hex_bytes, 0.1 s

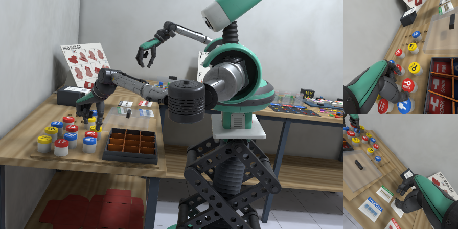R -97 254 1674, -1 100 0, -94 -1 -33, 16, tips 15 31 124, 24 62 125, 6 62 125, -10 40 66, -22 39 59. L -236 407 1151, 0 100 1, 74 1 -67, 36, tips 15 -12 125, 15 -82 125, 6 -44 75, -10 -40 66, -22 -39 60. Camera 1298, 4 28 96, 99 -13 0

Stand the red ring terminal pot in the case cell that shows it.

800800800800800800D4C8008008008008008008008008008008008008008008007FB80B8388008008009F9800800800800800800800800800800800800800800800
